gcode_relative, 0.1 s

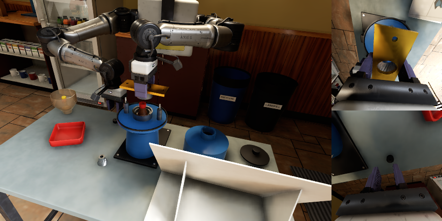R 446 -197 93, 0 0 -100, -28 -96 0, 32. L 588 -48 264, 0 0 -100, 97 -23 0, 58. Camera 1156 25 552, -84 0 -54, -4 100 6

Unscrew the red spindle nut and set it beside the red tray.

T1 G91 G1 X6.5 Y6.5 Z12.1 A-0.4 B0.3 C-10.9 S31.9
T2 G91 G1 X-6.9 Y22.2 Z4.4 A0.0 B0.0 C-2.0 S46.9
